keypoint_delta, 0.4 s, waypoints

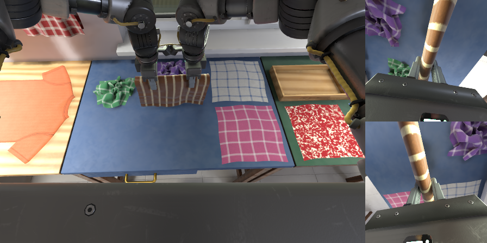R 32 532 458, 0 100 1, -7 -1 100, 27. L -110 532 447, 0 100 0, 7 0 -100, 26. Base. Head 0 62. Camera 1474, 0 88 47, 100 0 0

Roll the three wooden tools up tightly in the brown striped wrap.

R503534447499501505500501496 L503534446499500505500501496 E499500
